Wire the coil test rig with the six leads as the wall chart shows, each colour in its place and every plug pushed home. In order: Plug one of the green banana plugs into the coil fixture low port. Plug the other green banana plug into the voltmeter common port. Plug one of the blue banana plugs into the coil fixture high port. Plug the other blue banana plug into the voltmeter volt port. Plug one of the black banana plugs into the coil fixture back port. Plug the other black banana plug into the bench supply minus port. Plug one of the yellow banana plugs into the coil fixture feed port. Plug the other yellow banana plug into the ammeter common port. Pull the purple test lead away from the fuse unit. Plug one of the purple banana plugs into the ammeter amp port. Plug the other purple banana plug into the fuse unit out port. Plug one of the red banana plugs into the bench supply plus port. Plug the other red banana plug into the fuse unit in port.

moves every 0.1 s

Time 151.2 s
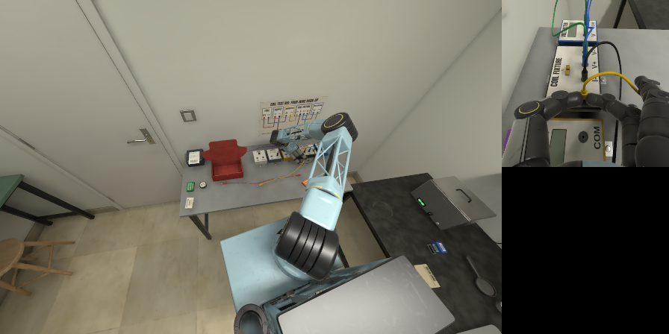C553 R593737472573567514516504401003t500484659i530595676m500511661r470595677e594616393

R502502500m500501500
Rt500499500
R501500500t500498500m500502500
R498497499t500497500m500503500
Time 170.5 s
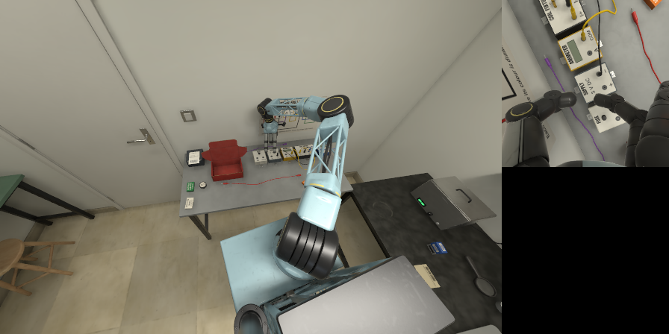C553 R541711477526596495469504405027t500474658i530625657m500524660r470624657e584598395

R477505509504511517500
R477506509504511517500
R476508508505511517500
R478510508506511518500
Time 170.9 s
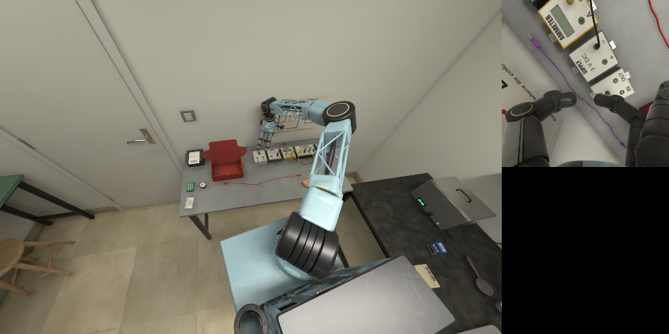C553 R531713481503600498454500411027t500474658i530625657m500524660r470624657e589604394

R477515508507510518500e523524492
R477518508508510517500e523525491
R475520507509510516500e522525490
R476520507509510516500
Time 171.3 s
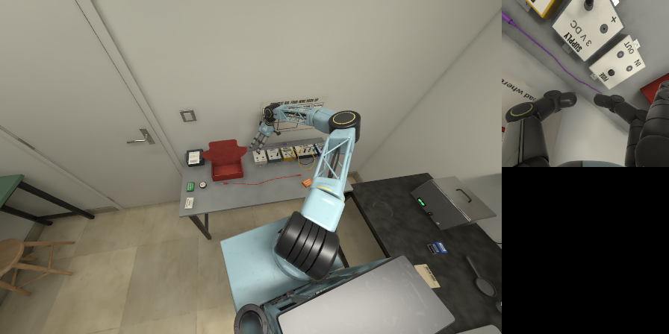C553 R521719485482598510442497419027t500474658i530625657m500524660r470624657e597612391

R475521505508509515500
R477521505507507513500
R475522501504502509500
R476523498502498504500
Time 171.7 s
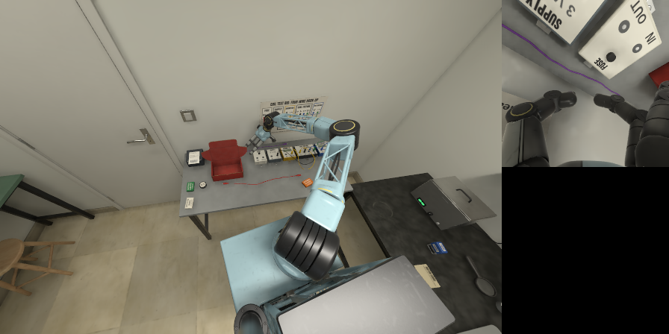C553 R511727486468593518437493423027t500474658i530625657m500524660r470624657e600622390

R477522496501495501500
R478521495500495499500
R483517495500496499500
R487512497500497499500
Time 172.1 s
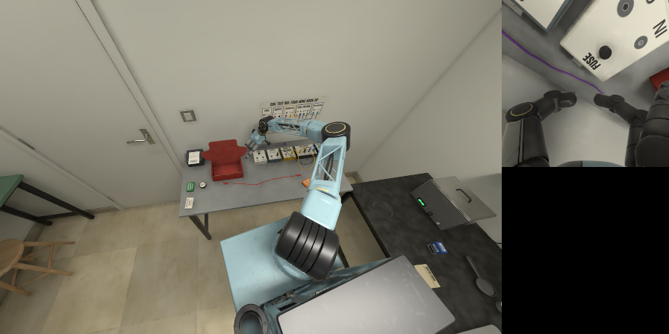C553 R503735484468593516442494419027t500474658i530625657m500524660r470624657e595627392

R494507498
hold
hold
hold
R498502501499500499500
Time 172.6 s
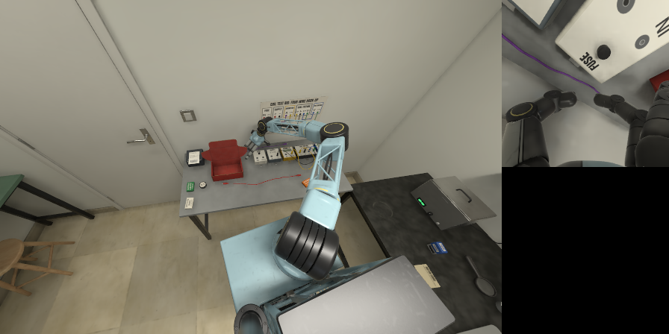C553 R502736484468593516443494418027t500474658i530625657m500524660r470624657e594628393

R495506502
R491512504499500498500
R490516504499500497500
R492516504500500497500
